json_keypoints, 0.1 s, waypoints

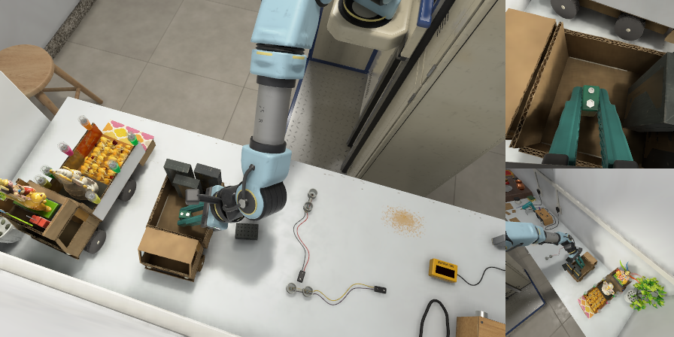R 803 -396 85, 14 -67 -73, -98 -21 1, 16. Camera 965 -191 816, -40 -12 -91, -30 95 1
{"arm": {"points": [786.2, -315.7, 172.5, 820.9, -391.8, 84.6, 785.4, -399.6, 84.8]}}

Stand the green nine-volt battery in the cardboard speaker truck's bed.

{"arm": {"points": [787.7, -316.3, 170.2, 818.6, -392.8, 81.8, 788.8, -399.2, 82.1]}}
